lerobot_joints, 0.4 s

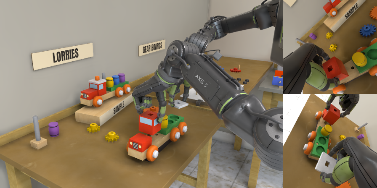R joints 64 54 -84 125 49 -53 32, 401 -109 902, 0 0 -100, 70 72 0, 32, tips 15 14 124, 15 75 125, 6 45 62, -10 43 56, -22 42 51. L joints 45 29 -50 108 39 -79 26, 494 70 922, -1 0 -100, -86 50 1, 30, tips 15 -16 124, 15 -76 125, 7 -45 63, -10 -42 56, -22 -42 51. Torso joints 455. Base. Camera 463 780 1244, 7 -94 -34, -100 -8 1
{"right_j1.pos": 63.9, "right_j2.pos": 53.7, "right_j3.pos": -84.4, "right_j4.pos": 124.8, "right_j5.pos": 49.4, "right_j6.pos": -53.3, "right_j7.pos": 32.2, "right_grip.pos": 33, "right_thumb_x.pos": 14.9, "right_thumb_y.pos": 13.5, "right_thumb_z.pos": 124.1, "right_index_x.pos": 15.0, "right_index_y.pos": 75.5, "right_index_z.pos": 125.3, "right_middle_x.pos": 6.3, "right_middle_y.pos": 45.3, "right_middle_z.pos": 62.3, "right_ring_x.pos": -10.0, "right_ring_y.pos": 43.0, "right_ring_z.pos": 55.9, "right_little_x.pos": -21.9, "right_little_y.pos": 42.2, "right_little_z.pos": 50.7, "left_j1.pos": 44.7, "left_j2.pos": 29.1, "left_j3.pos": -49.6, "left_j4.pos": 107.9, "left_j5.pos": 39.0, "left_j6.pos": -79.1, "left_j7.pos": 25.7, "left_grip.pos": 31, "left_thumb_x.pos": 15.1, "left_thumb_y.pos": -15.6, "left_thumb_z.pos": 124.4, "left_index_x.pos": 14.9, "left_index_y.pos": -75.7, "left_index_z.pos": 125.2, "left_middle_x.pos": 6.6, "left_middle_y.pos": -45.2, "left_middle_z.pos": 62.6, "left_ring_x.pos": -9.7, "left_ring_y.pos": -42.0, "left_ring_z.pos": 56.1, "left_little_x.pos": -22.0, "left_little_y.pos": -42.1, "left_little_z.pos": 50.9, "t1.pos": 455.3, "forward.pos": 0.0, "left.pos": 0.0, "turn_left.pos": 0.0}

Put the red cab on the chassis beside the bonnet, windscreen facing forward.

{"right_j1.pos": 63.9, "right_j2.pos": 53.8, "right_j3.pos": -84.4, "right_j4.pos": 124.8, "right_j5.pos": 49.4, "right_j6.pos": -53.3, "right_j7.pos": 32.1, "right_grip.pos": 17, "right_thumb_x.pos": 15.3, "right_thumb_y.pos": 25.8, "right_thumb_z.pos": 123.3, "right_index_x.pos": 16.2, "right_index_y.pos": 63.9, "right_index_z.pos": 123.5, "right_middle_x.pos": 6.4, "right_middle_y.pos": 45.3, "right_middle_z.pos": 62.2, "right_ring_x.pos": -10.1, "right_ring_y.pos": 43.2, "right_ring_z.pos": 55.7, "right_little_x.pos": -21.4, "right_little_y.pos": 41.8, "right_little_z.pos": 50.7, "left_j1.pos": 41.7, "left_j2.pos": 29.0, "left_j3.pos": -50.8, "left_j4.pos": 105.8, "left_j5.pos": 36.4, "left_j6.pos": -74.9, "left_j7.pos": 24.9, "left_grip.pos": 15, "left_thumb_x.pos": 15.6, "left_thumb_y.pos": -27.3, "left_thumb_z.pos": 122.3, "left_index_x.pos": 16.0, "left_index_y.pos": -64.6, "left_index_z.pos": 123.5, "left_middle_x.pos": 6.6, "left_middle_y.pos": -45.2, "left_middle_z.pos": 62.6, "left_ring_x.pos": -9.8, "left_ring_y.pos": -42.2, "left_ring_z.pos": 56.0, "left_little_x.pos": -21.7, "left_little_y.pos": -42.1, "left_little_z.pos": 50.8, "t1.pos": 455.4, "forward.pos": 0.1, "left.pos": 0.0, "turn_left.pos": 0.0}
